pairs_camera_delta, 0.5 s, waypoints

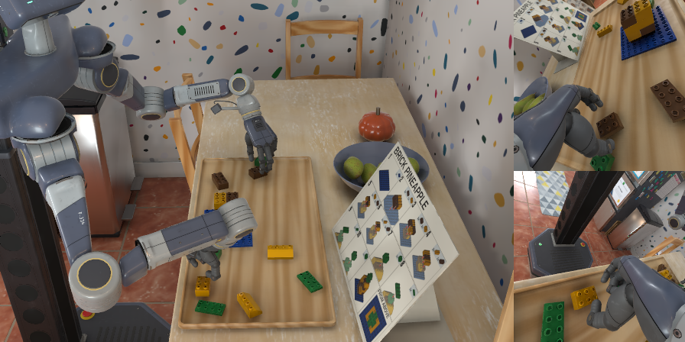R -125 235 1394, 2 84 54, -70 -37 61, 20, tips 17 23 106, 17 72 107, 6 43 74, -10 40 66, -22 39 59. L 3 -23 1798, 2 84 54, -49 -46 74, 61, tips 15 -8 124, 23 -85 125, 6 -85 125, -10 -40 66, -21 -39 60. Base. Camera 1734, -2 -84 -54

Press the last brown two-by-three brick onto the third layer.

R: position x=+0 y=+0 z=+0 grip=-1 thumb thumb_x=+0 thumb_y=+1 thumb_z=+0 index index_x=+0 index_y=+0 index_z=+0 middle middle_x=+0 middle_y=+0 middle_z=+0 ring ring_x=+0 ring_y=+0 ring_z=+0 little little_x=+0 little_y=+0 little_z=+0 | L: position x=-1 y=+18 z=+12 rotation rx=+0.0 ry=-0.1 rz=+0.1 grip=-19 thumb thumb_x=+0 thumb_y=-10 thumb_z=+0 index index_x=+0 index_y=+11 index_z=+0 middle middle_x=+0 middle_y=+9 middle_z=+0 ring ring_x=+0 ring_y=+0 ring_z=+0 little little_x=+0 little_y=+0 little_z=+0 | base forward=+0 left=+0 turn_left=+0.0
